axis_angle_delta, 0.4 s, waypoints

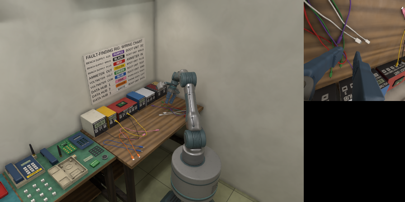R 510 -349 91, 14 35 -92, 35 86 38, 32. Base. Camera -455 1008 1087, 56 -66 -51, -77 -64 -1

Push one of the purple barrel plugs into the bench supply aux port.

position: 12.8 2.7 -2.6; rotation: 0.00 -0.01 1.00 26.6
base: 0.0 0.0 0.0
